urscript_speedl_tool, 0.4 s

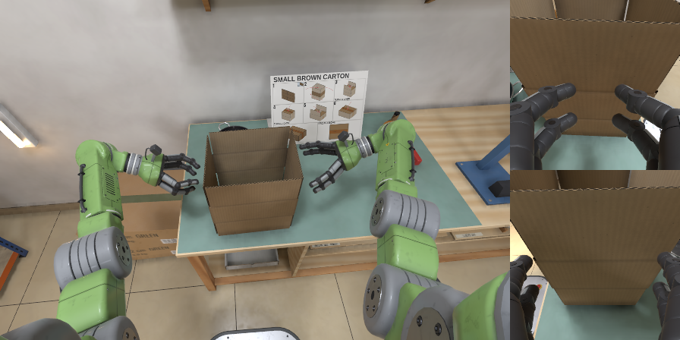R 172 603 482, -88 47 -7, -8 0 100, 126, tips 18 -74 147, 18 74 147, -18 74 147, -18 -74 147. L -188 603 443, 88 47 8, 9 0 -100, 40, tips 18 28 146, 18 -28 147, -18 -28 147, -18 28 146. Base. Head -4 52. Camera 1552, 0 79 62, 100 0 0

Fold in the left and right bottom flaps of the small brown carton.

speedl(in_tool([0.064, -0.001, -0.034, 0.00, 0.00, 0.00]), a=5) # right
rq_move(0) # right
set_thumb([0.000, 0.000, 0.000]) # right
set_index([0.000, 0.000, 0.000]) # right
set_middle([0.000, 0.000, 0.000]) # right
set_ring([0.000, 0.000, 0.000]) # right
speedl(in_tool([0.065, -0.001, -0.034, 0.00, 0.00, 0.00]), a=5) # left
rq_move(174) # left
set_thumb([0.000, 0.000, 0.000]) # left
set_index([0.000, 0.000, 0.000]) # left
set_middle([0.000, 0.000, 0.000]) # left
set_ring([0.000, 0.000, 0.000]) # left
set_base([0.000, 0.000, 0.000])
set_head([0.00, 0.00])
